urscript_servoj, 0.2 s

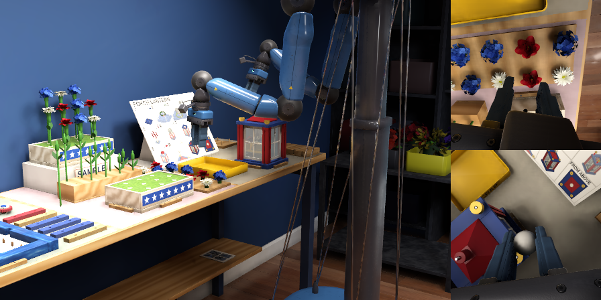R joints -6 6 124 21 -112 138, 469 -104 1110, 23 35 -91, 85 -53 1, 28. L joints 26 -2 115 0 -109 -135, 388 365 994, 5 3 -100, -94 33 -4, 33. Torso joints 831. Base. Camera -895 2113 1425, 54 -81 -21, -83 -56 0
servoj([-0.0997, 0.0960, 2.1722, 0.3580, -1.9601, 2.4150]) # right
rq_move(179) # right
servoj([0.4519, -0.0434, 2.0042, -0.0021, -1.9024, -2.3617]) # left
rq_move(165) # left
set_torso([0.831])
set_base([0.000, 0.000, 0.0000])

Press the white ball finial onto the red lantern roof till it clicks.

servoj([-0.1939, -0.0130, 2.3091, 0.3327, -1.9614, 2.4988]) # right
rq_move(255) # right
set_base([0.000, 0.000, -0.0001])
